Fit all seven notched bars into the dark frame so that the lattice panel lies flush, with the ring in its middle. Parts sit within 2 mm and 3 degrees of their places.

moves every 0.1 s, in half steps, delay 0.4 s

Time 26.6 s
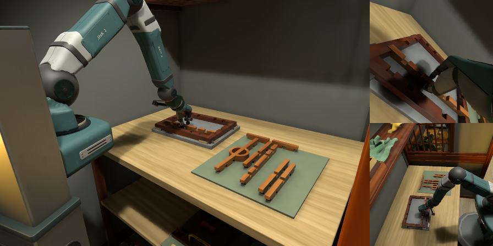C521 R500604508507599507558490581004t516533624i516560625m507545563e460476447

Rt500499500i499501500m500500505
Ri499501500m500498507
Ri500501500m499498506
hold
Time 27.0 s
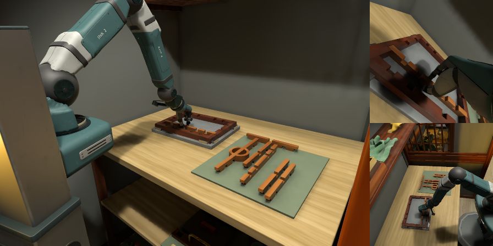C521 R500604508507599508558490581008t516530624i516563625m507545564e460476447

Rm500500502
R500496500m500500502
R501474498
R504454493501504502500
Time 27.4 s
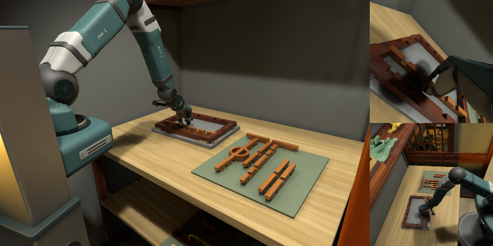C521 R500604508507599508558490581009t516530624i515564625m507543571e460476447

R516456478505516509500
R529470464507526515500
R537482449507532517500
R543488441507534515500
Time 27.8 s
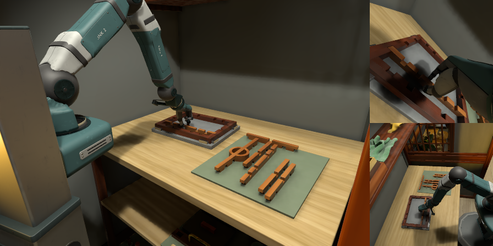C521 R500602508507599508558490581009t516529624i515565625m506543574e459474446

R549492433507534515500
R552494430506534513500
R553496428506534513500
R552498424506536513500
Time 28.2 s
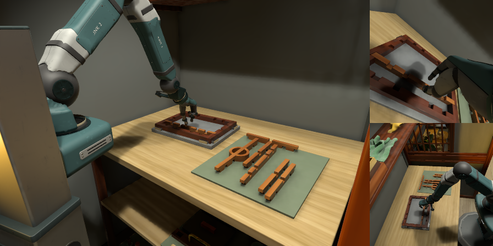C521 R505595501500599511571492570009t516529624i515565625m506543574e459468440

R554498421505536511500
R556498421505536511500t500499500
R558500420505536511500
R558502420505536509500
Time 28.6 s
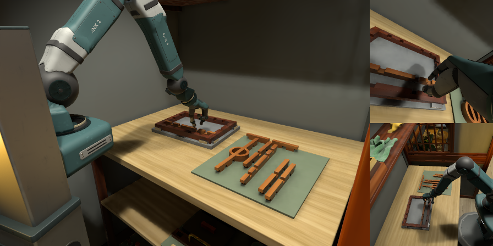C521 R515594487494598517587497549009t516529624i515565625m506543574e463466433

R556502421507534508500
R555502419507536508500
R555504419507536508500
R553504419507536508500
